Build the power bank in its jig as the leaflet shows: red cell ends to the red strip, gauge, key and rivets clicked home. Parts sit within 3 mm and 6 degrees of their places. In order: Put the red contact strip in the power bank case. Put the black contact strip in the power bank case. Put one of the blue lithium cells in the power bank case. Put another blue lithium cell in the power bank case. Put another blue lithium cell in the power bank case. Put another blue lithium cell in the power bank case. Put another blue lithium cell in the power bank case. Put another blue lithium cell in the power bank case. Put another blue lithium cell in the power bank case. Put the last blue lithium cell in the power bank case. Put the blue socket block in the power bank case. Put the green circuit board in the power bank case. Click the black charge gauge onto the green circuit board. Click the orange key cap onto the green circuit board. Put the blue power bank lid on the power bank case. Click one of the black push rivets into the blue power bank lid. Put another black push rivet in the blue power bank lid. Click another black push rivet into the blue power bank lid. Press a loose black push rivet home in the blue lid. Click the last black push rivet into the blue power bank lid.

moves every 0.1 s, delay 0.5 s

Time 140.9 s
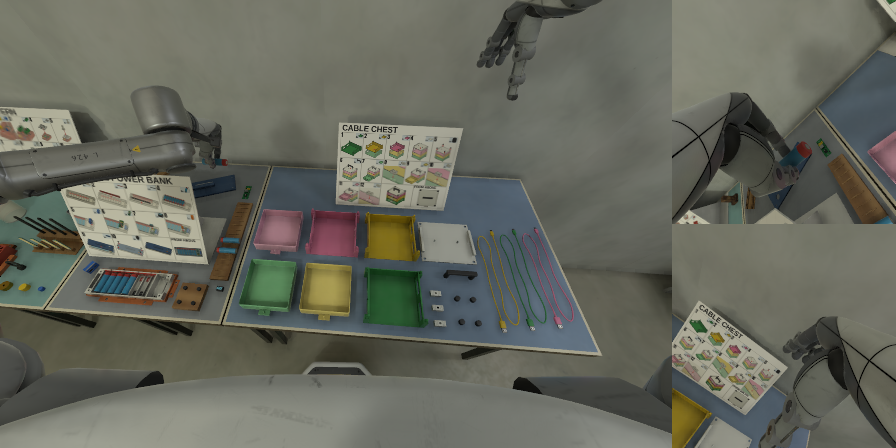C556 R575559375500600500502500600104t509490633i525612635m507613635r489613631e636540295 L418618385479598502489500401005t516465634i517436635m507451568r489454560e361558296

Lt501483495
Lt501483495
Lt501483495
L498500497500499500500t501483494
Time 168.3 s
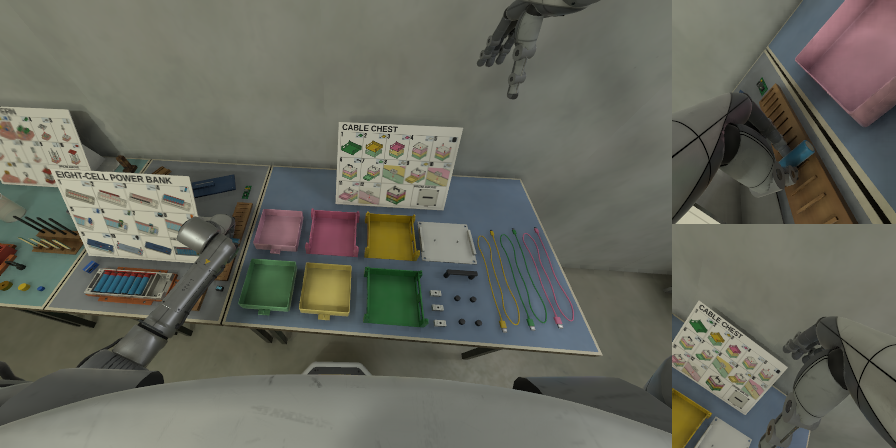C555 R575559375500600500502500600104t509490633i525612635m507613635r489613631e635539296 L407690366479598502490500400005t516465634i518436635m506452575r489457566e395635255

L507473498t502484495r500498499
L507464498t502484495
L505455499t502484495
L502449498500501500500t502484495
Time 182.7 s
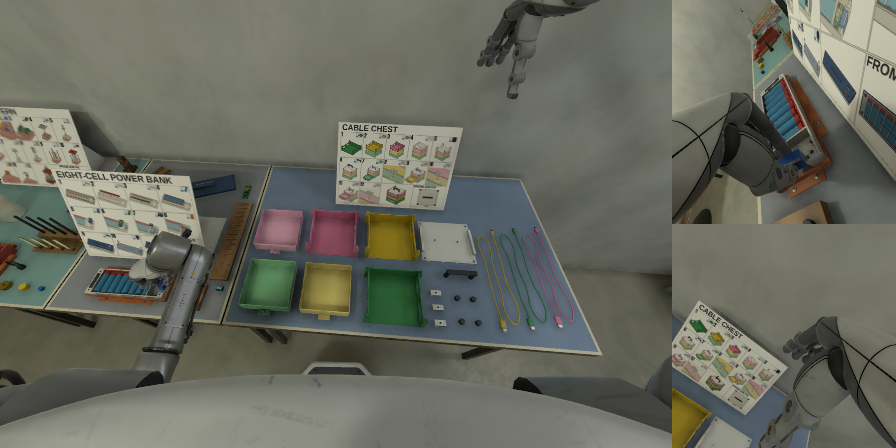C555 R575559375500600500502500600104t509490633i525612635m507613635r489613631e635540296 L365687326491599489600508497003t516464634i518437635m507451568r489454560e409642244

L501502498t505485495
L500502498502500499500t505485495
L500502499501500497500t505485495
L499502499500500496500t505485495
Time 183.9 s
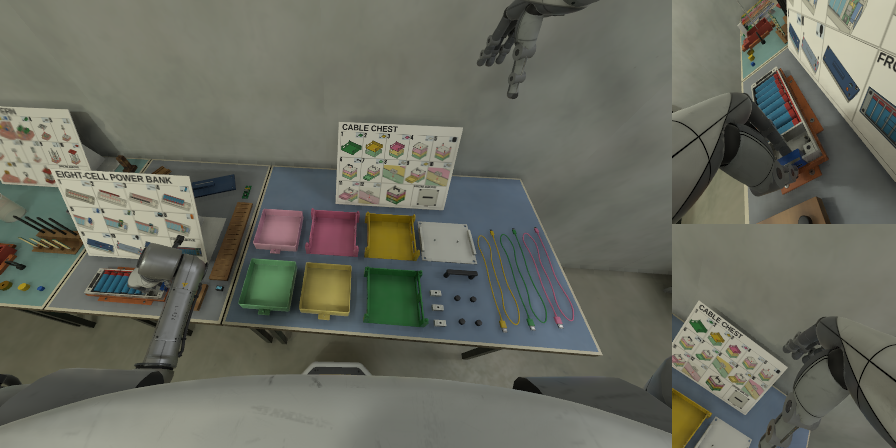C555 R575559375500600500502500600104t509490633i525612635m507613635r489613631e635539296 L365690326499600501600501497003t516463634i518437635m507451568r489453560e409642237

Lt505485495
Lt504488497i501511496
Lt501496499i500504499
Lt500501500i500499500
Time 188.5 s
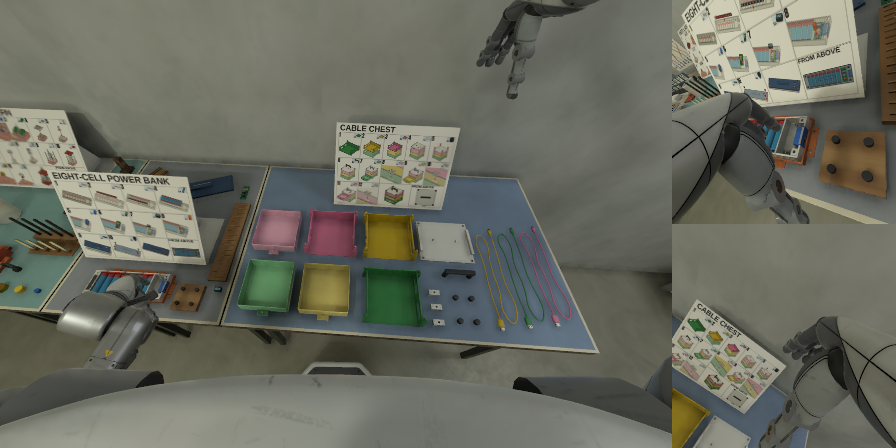C555 R575558376501600500502500600104t509490633i525612635m507613635r489613631e636540298 L371677310500600500558500418074t509510633i516388634m507453580r489457571e386621200

hold
hold
hold
hold
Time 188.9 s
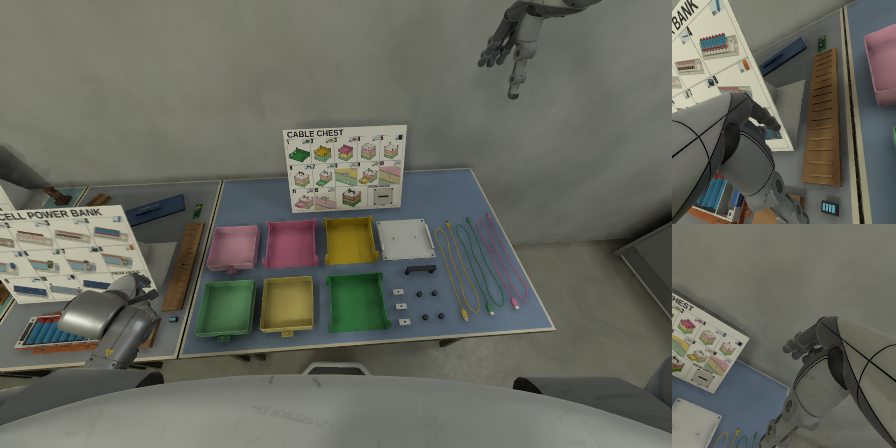C556 R575560375499600499502501600104t509490633i525612635m506613635r489613631e631540296 L370676309500600500558500418074t509510633i517388634m507453580r489457571e382621196

hold
hold
hold
hold
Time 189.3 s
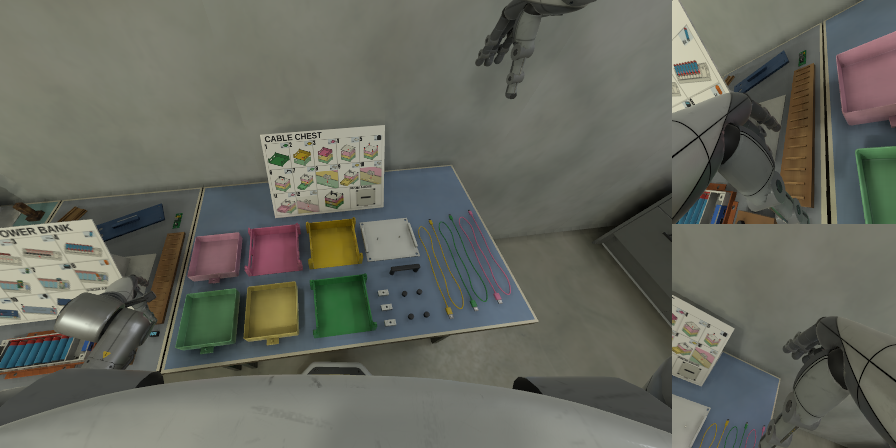C555 R574558375500600500502500600104t509490633i525612635m506613635r489613631e635539297 L369677309500600500558500418074t509510633i517388634m507453580r489457571e385621200

L498500498
hold
hold
hold
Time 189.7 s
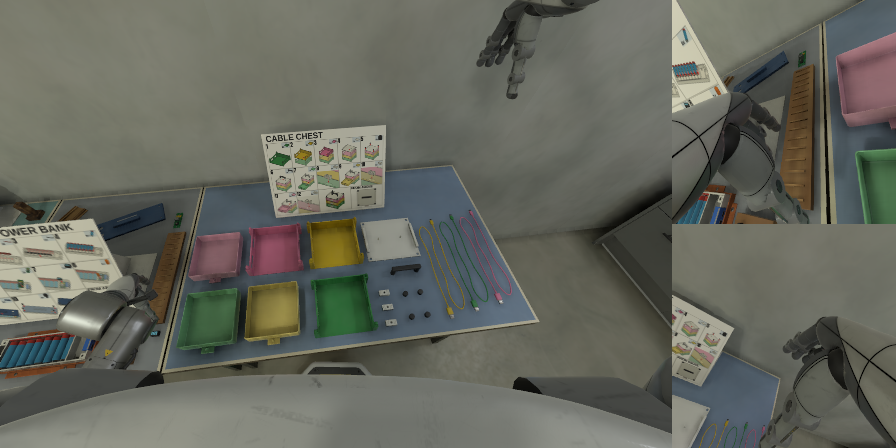C555 R575559376500600500502500600104t509490633i525612635m506613635r489613631e635540296 L370677310500600500558500418074t509510633i517388634m507453580r489457571e384621200

Le510508501
Le526519503
Le537526505
Le541527509
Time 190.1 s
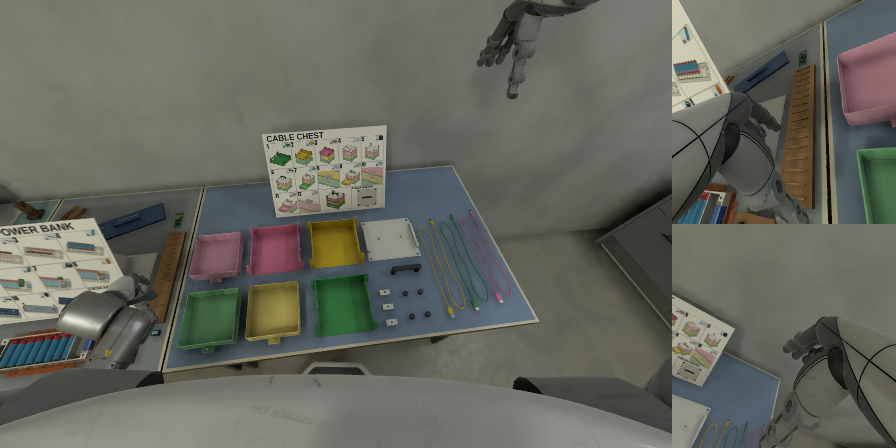C555 R575559375500600500502500600104t509490633i525612635m506613635r489613631e636540297 L370677310500600500558500418074t509510633i517388634m507453580r489457571e385621201

Le543526513
Le543524516
Le542522519
Le529515515
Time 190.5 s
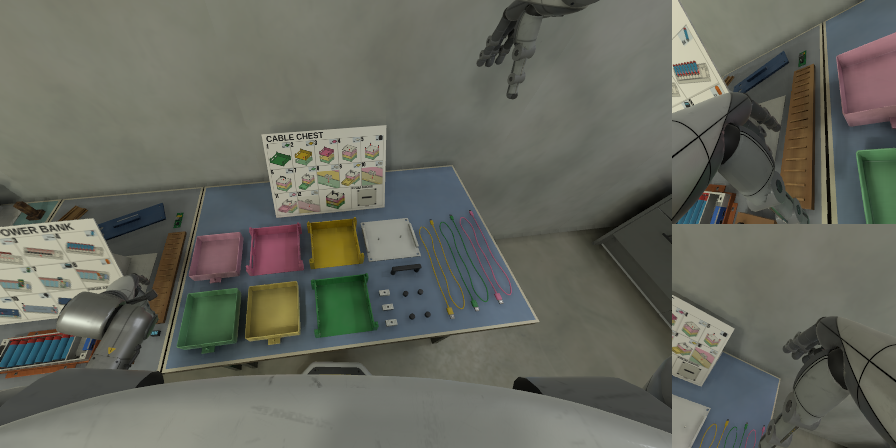C555 R575559375500600500502500600104t509490633i525612635m506613635r489613631e635540296 L370677310500600500558500418074t509510633i517388634m507453580r489457571e390625200

hold
hold
hold
hold
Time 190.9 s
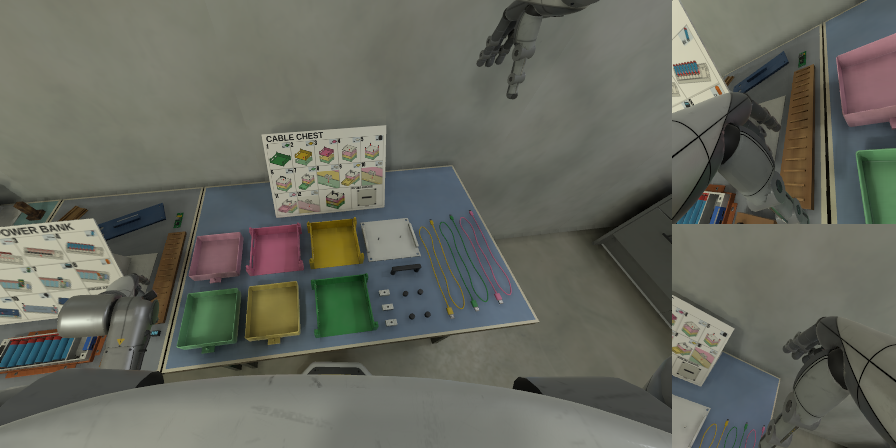C555 R575559375500600500502500600104t509490633i525612635m506613635r489613631e635540296 L370677310501600500557500418074t509510633i517388634m507453580r489457571e408636205

hold
hold
hold
L500492499t501495501i500507502
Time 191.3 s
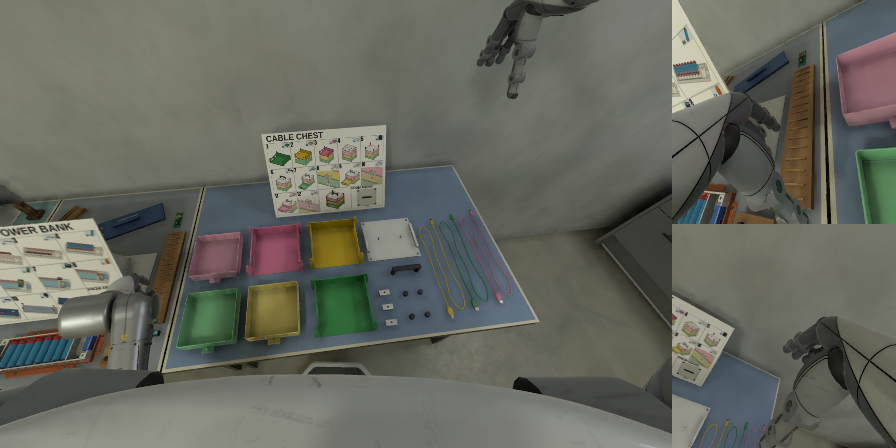C555 R575559375500600500502500600104t509490633i525612635m506613635r489613631e635540296 L370677310500600500558500418074t509510633i517388634m507453580r489457571e415639208

L499487503500501500500t501492501i499511502
L497491517499503501500t502490501i500512501
L495499533499505502500t502490500i500511500
L494504546499507502500t502490498i500510496
L494505553499508502500t502490495i500510493
L493504555499509503500t502490492i500509490
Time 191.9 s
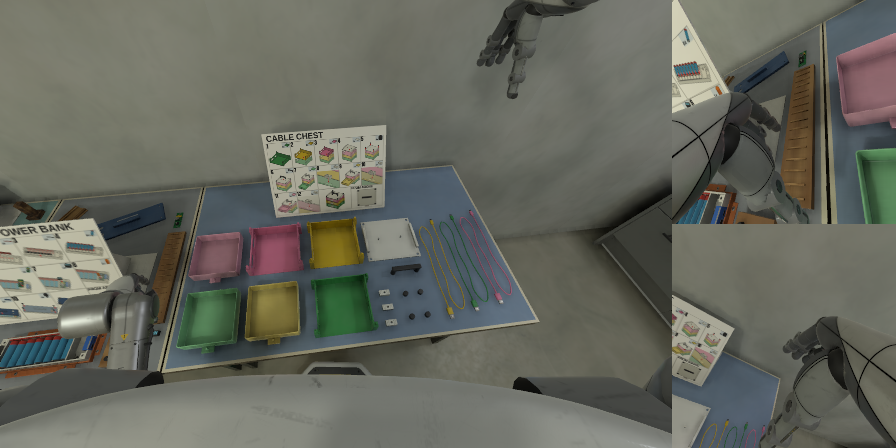C555 R575559375500600500502500600104t509490633i525612635m506613635r489613631e635540296 L370675310500600500558500418071t509509633i517389634m507453580r489457571e415639208

L493504555499509504500t502490491i500509492
L493503555499509504500t502490493i500509495
L492503555499509503500t502490497i501510499
L489503555500509503500t501493499i501510500
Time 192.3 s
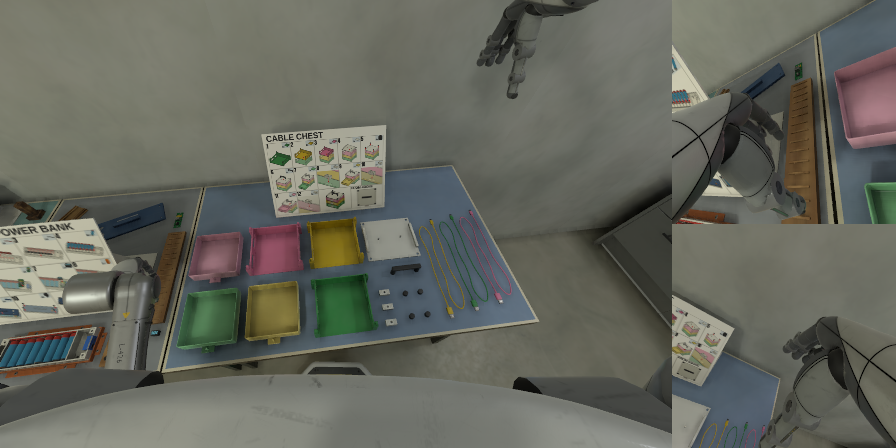C555 R575559376500600500502500600104t509490633i525612635m506613635r489613631e635540297 L369674323498600498552500414049t511495633i516407635m507453580r489457571e408640220

L487502555500509504500i501505500
L484501554500509504500t501497500i501505500
L481500552501509503500t501496500i501504500
L479502548501509503500t501496500i500503500
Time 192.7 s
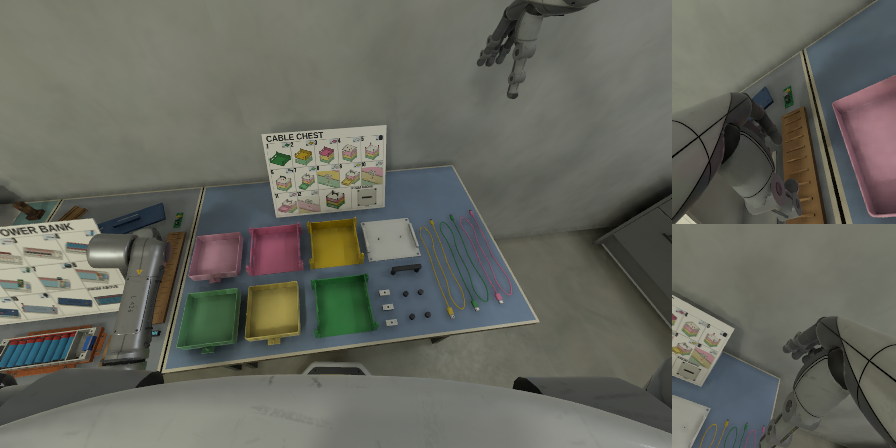C555 R575559375500600500502500600104t509490633i525612635m506613635r489613631e635539296 L366677347493600496540499408029t514481623i517420624m507453580r489457571e400639242

L480505541501508503500t501495500
L486509529501505503500t500499500i500501500
L492511516501503502500t500497499i500504498m500500498r500500499
L497508505t500498500i500501500m499500500r501500500
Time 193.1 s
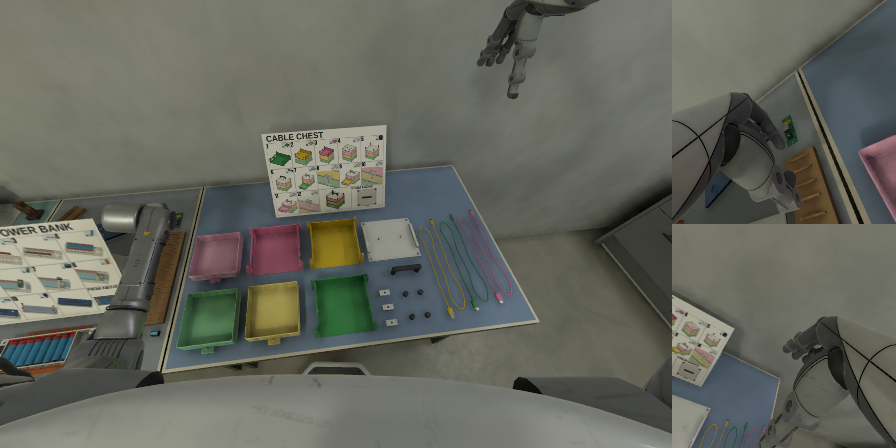C555 R575559375500600500502500600104t509490633i525612635m506613635r489613631e635539296 L360678371488599495527499404017t516474622i518429624m507453580r489457571e394632264

L499502500t500498500i500501500
Li500498501m500500501r500500501
Li500499500
hold
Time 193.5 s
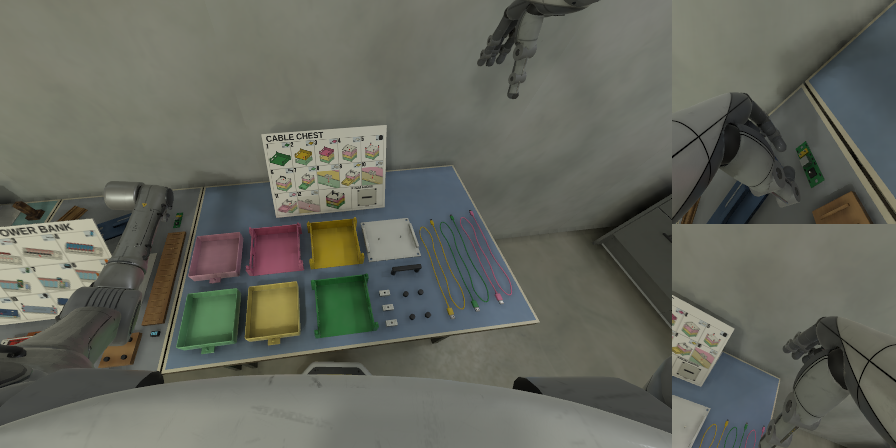C556 R575559375500600500502500600104t509490633i525612635m506613635r489613631e636539295 L352680388484599496517499401011t516469622i518431624m507453580r489457571e391621284

hold
L501500499
L502500499
hold
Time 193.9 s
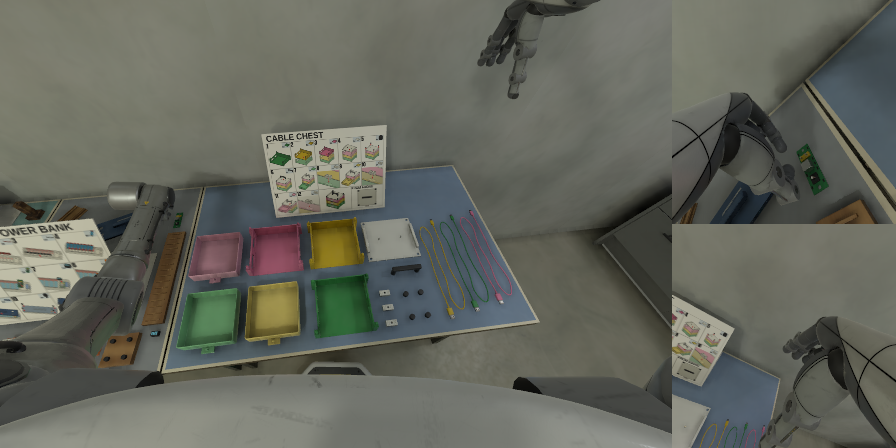C556 R575559375500600500502500600104t509490633i525612635m506613635r489613631e636539295 L351683391483598497515500401008t517467622i518433624m506453580r490457571e392620286

hold
hold
L499507499
L499515499
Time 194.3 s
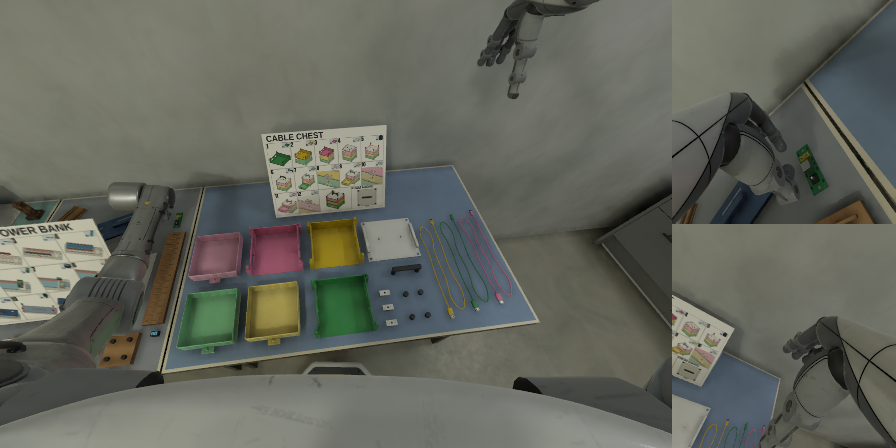C556 R575559375500600500502500600104t509490633i525612635m506613635r489613631e636539295 L351683391483598497515500401008t517467622i518432624m507453580r489457572e392620286

L499518499
L499517499
L500513498
L501509499
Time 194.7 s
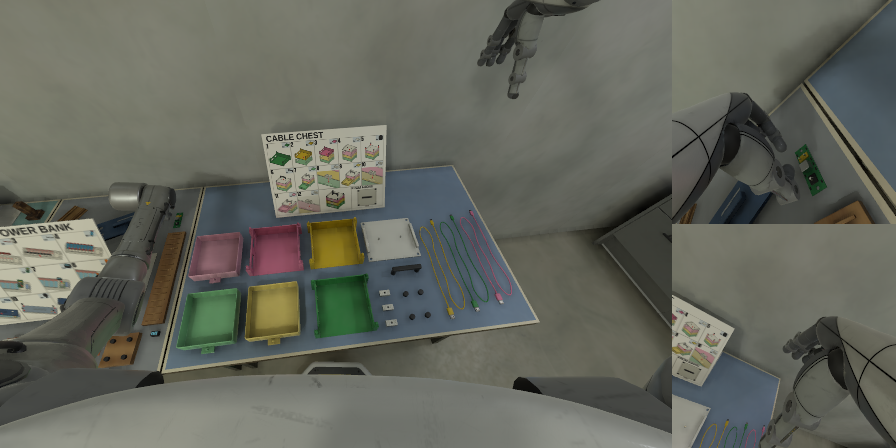C556 R575559375500600500502500600104t509490633i525612635m506613635r489613631e636539295 L351683391483598497515500401008t517467622i518432624m507453580r489457572e392620286

L501504499
hold
hold
hold
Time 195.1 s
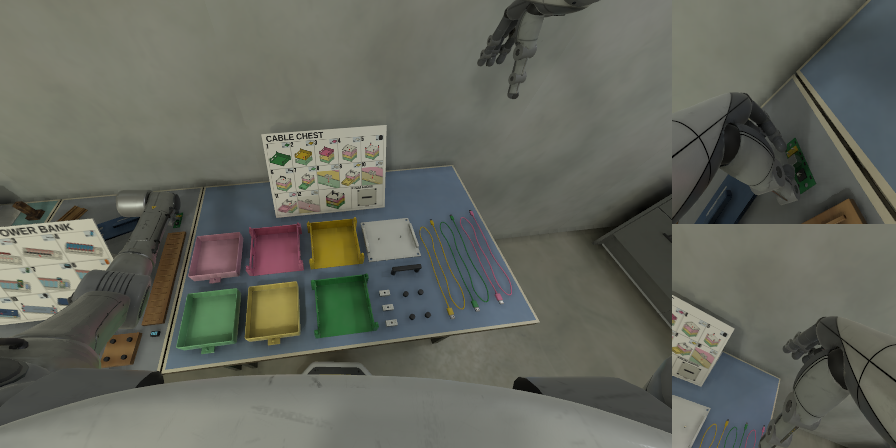C556 R575559375500600500502500600104t509490633i525612635m506613635r489613631e636539295 L351691391483598497515500401008t517467622i518432624m507453580r489457572e394620290

hold
Lt500499500i500501500
Lt501495500i500505500
L500500499
Lt501495500i501505500
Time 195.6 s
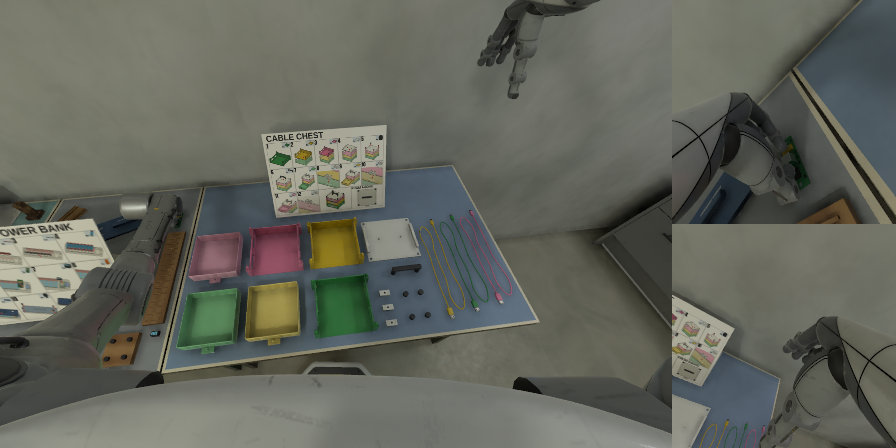C556 R575559375500600500502500600104t509490633i525612635m506613635r489613631e636539295 L351694392483598497515500401008t517467622i518432624m507453580r489457572e395619291

Lt501496500i501505500
Lt501496500i501505500
Lt500498499i500502498r500500499
Lt500496498i500504497m500500497r500500497
hold
Lt500497499i500503499m500500496r500500497
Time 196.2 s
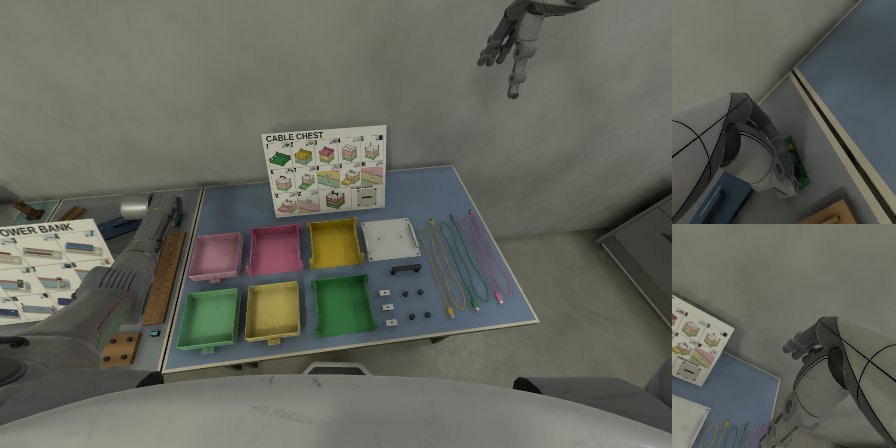C556 R575559375500600500502500600104t509490633i525612635m506613635r489613631e635539295 L350694392483598497515500401000t518462622i519437624m507453580r489457572e395619291

Lm500500497r500500497
Lm500500497r500499497
hold
hold
hold
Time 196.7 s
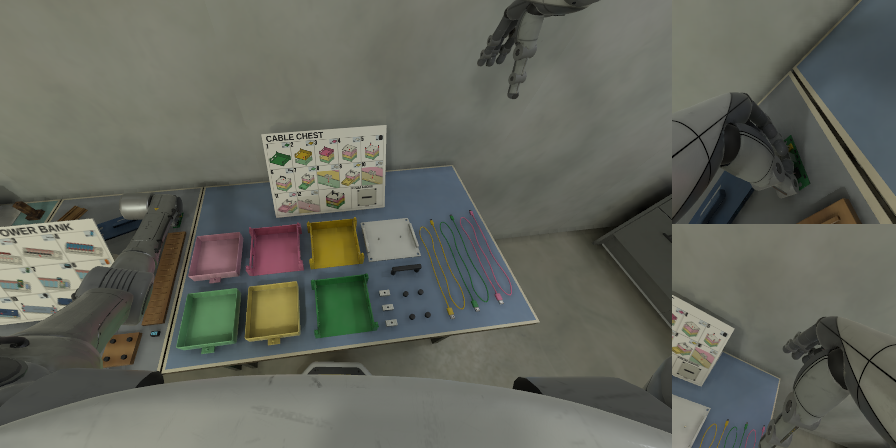C556 R575559375500600500502500600104t509490633i525612635m506613635r489613631e636539295 L350694392483598497515500401000t518461622i519438623m507453578r489457569e395619291

hold
L500498498
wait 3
L501492499
L501485499
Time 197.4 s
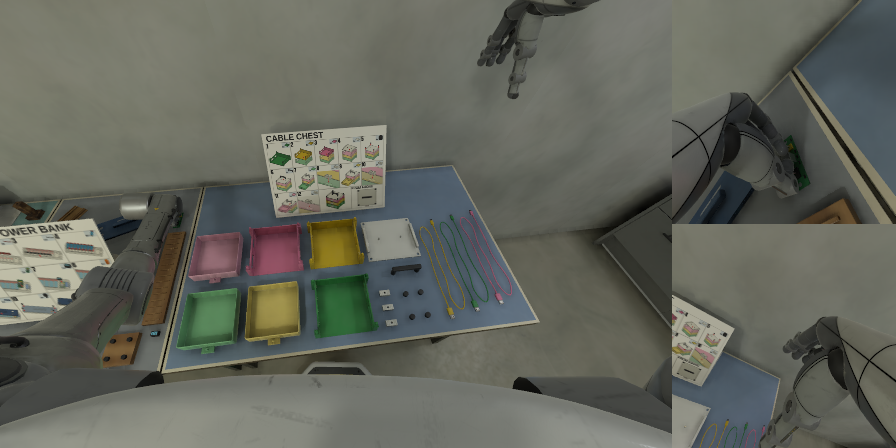C556 R575559375500600500502500600104t509490633i525612635m506613635r489613631e636539295 L350694392483598497515500401000t518461622i519438624m507453574r489456566e395619291

L502478498
L504473495
L510469484501500499500
L515469471501500498500
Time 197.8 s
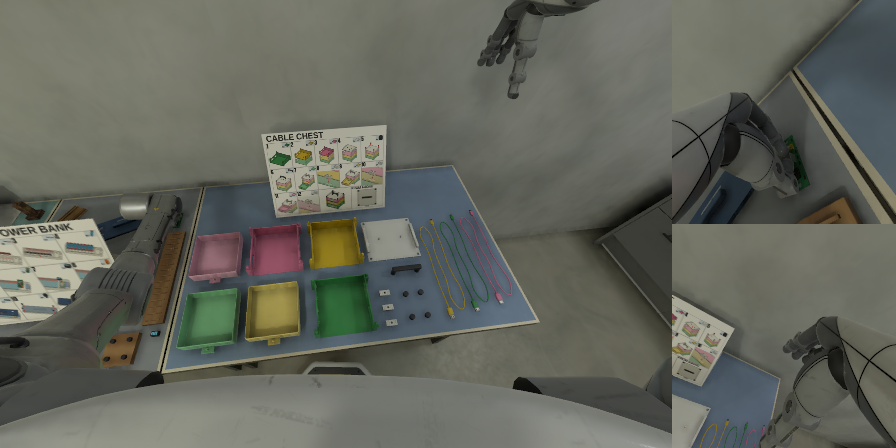C556 R575559375500600500502500600104t509490633i525612635m506613635r489613631e636539295 L350694391483598497515500401000t518461622i519438623m507453574r489456566e395619291

L519479457500500497500t500497499
L520491449500500497500t500496499i501503499m500500499r500499499
L519498445500500497500t500496499i501504499m500500498r500499498
L517499443500500497500t500496499i501504498m500500498
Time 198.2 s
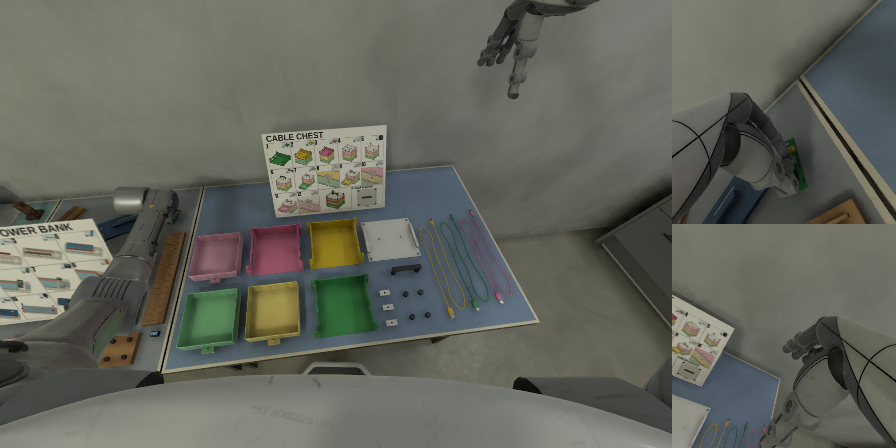C556 R575559375500600500502500600104t509490633i525612635m506613635r489613631e636539295 L352686391482598497515500401000t518461622i519438624m507453574r489456566e393621286

L514499443500499496500t500495499i500505498m500499498r500500498
L511499442t500495499m500499498
L509500441500500497500t500495498i501505498
L507500440500500496500
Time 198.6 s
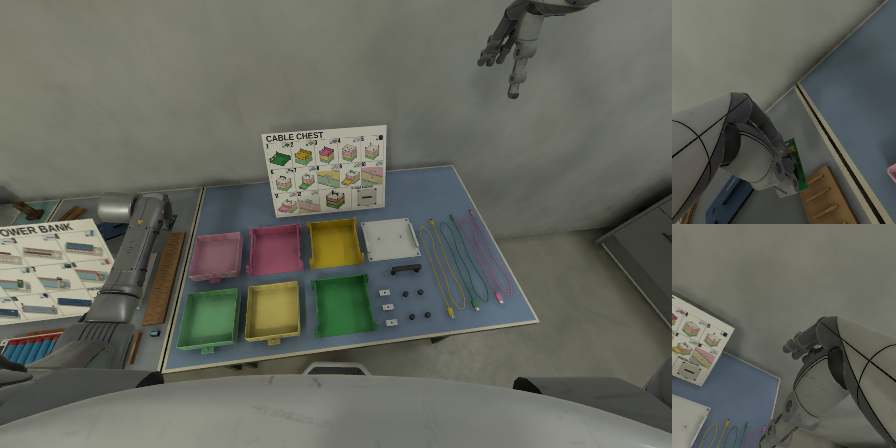C555 R575559375500600500502500600104t509490633i525612635m506613635r489613631e636539296 L359676374485599499515501401000t518460622i519438624m507453573r489455565e390629265

L507500441500500496500
L506500441499500497500
L505500441500499497500
L502500441500499496500e512486446
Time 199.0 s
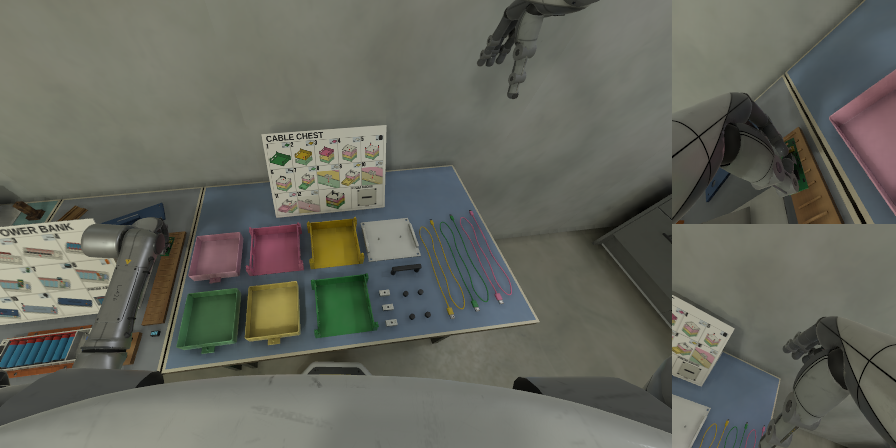C555 R575559375500600500502500600104t509490633i525612635m506613635r489613631e635539296 L365676350489599500516502401000t518460623i519438624m507452571r489455563e391634240

L497500441500500496500
L489500442500500496500
L477500447501499496500
L465500455501499496500
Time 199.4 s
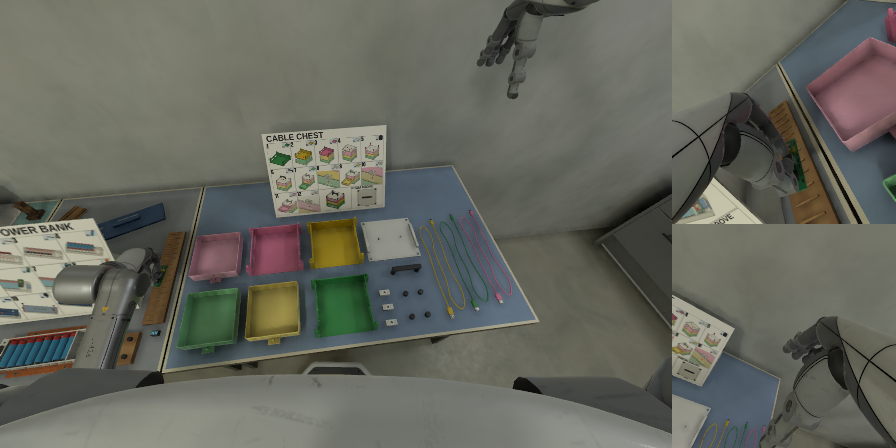C555 R575559375500600500502500600104t509490633i525612635m506613635r489613631e635540296 L368675325493600501516502401000t518460622i519438624m507452570r489455562e394633215

L454501467500500496500t500496499r500499499
L447501480500500497500t500497499i500504498m500500501r500499500e467473497
L443501489501499497500t500496499i500505498r500500501
L443502493501499498500i501505497
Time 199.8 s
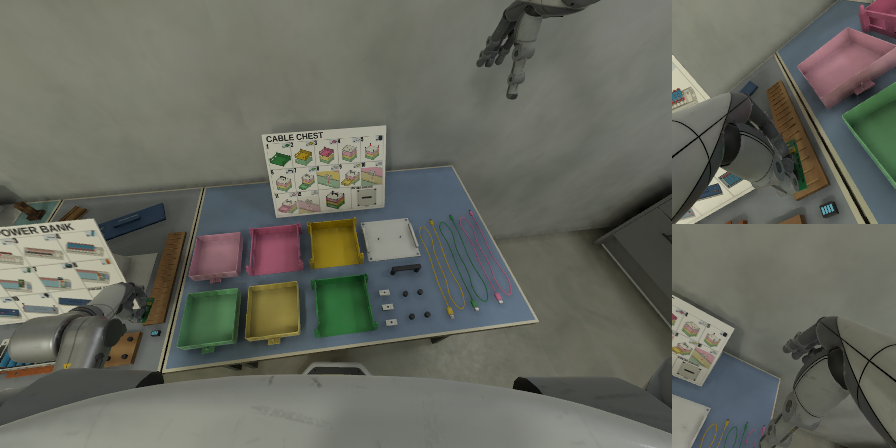C555 R575559375500600500502500600104t509490633i525612635m506613635r489613631e635540296 L367676300497600501517502401000t518460622i519438624m507452570r489455562e397624191

L447507495501499498500t500495498i501506497
L455513495m500500499r500500499
L470517495t500494498
L485517496500500500500t500494498
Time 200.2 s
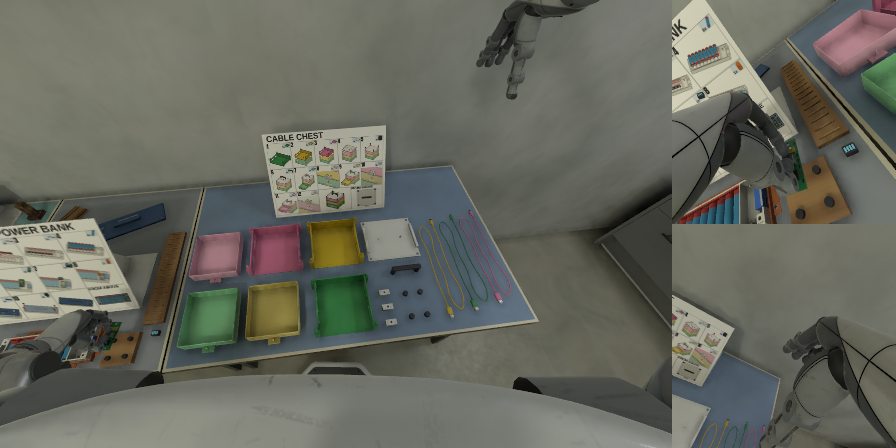C555 R575559376500600500502500600104t509490633i525612635m506613635r489613631e635540297 L348676286503600502517502402000t518460622i519438624m507452570r489454562e387611183

L495510498
hold
Lt500495498i501505498
Lt500496499i501504499m500500501r500500501
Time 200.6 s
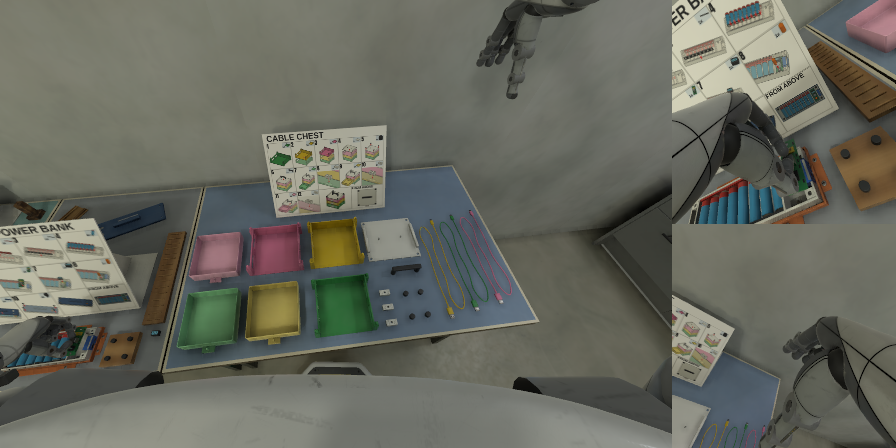C555 R575559376500600500502500600104t509490633i525612635m506613635r489613631e636540297 L326680284507600504519502402000t518460622i519439624m507452571r489454563e373603190

L501500500500499499500m500501502r500500502
L500503501500498492500m500501503r500501502
L499506502499497486500r500501502
L498507501499497490500
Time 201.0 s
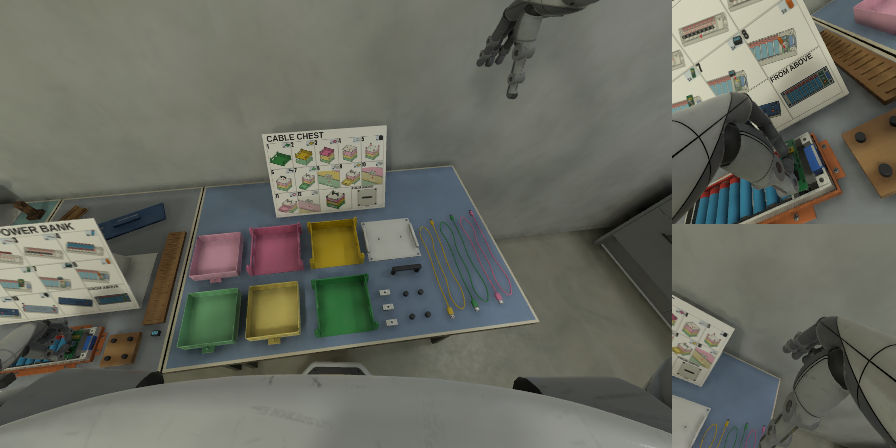C555 R575559376500600500502500600104t509490633i525612635m506613635r489613631e636540296 L321685283507600504519502402000t518460623i519439624m507452570r489454562e372604193

L499508500
L501508498
L501506499
L500505499
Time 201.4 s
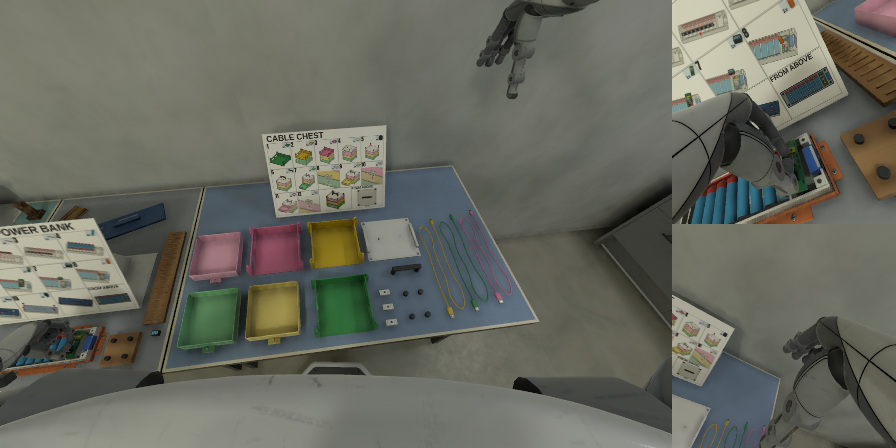C555 R575559376500600500502500600104t509490633i525612635m506613635r489613631e635540297 L322685284512599504520501402000t518460623i519439625m507453572r489455564e371604195

L500505499
L501505499
L501504499
L501503499
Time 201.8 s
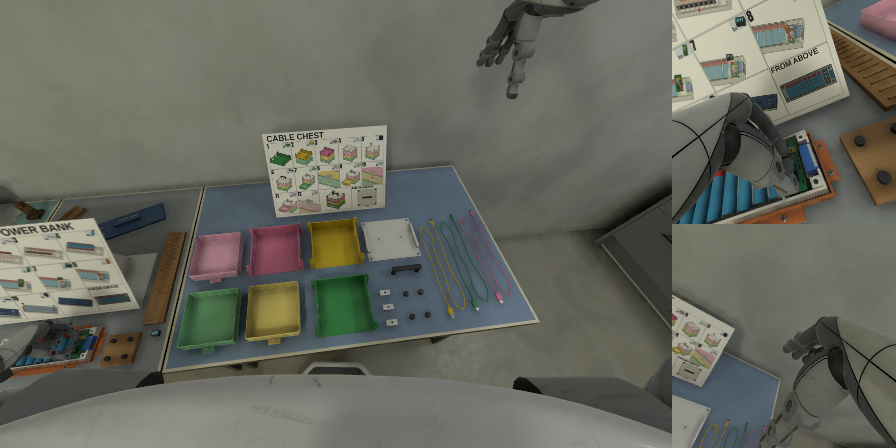C555 R575559375500600500502500600104t509490633i525612635m506613635r489613631e636540296 L322689284521598503523498403000t518460623i519439625m507453573r489455565e370606199

hold
Lt501494498
Li500503498m500500499r500500499
Lt501493498i500504498r500499498
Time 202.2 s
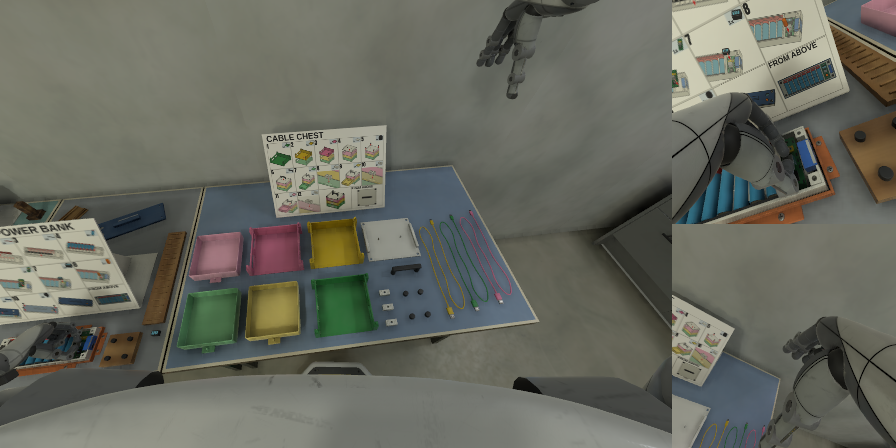C555 R575559376500600500502500600104t509490633i525612635m506613635r489613631e635540297 L321692284520598503523498403000t518461623i519440624m507453573r489455565e370607200

L501499499m500499498
L501495500t501493498m500499498r500499498
L500492500
L500491499t501495498i501503499
L501494498m500501501r500501501
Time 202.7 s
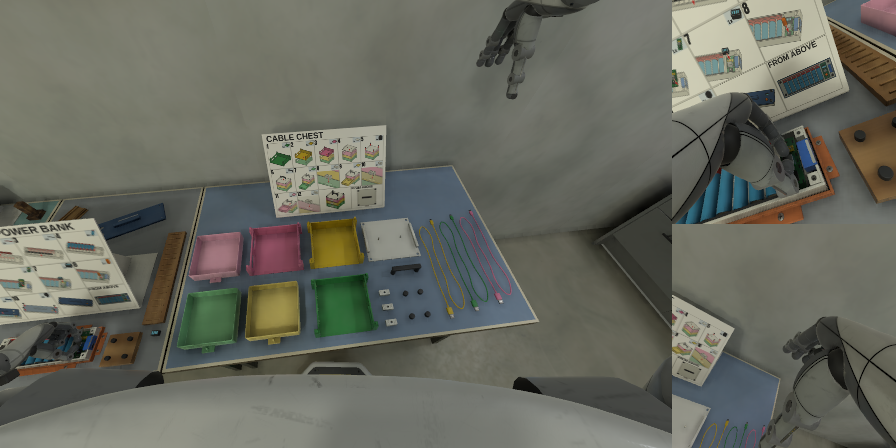C555 R575559376500600500502500600104t509490633i525612635m506613635r489613631e635540297 L321692284520598503523498403000t518461622i519439624m507453572r489455564e370607201

L501497499m500501502r500501502
L501498500501500499500r500501502
Lm500500502r500500502
L500499499500500500500
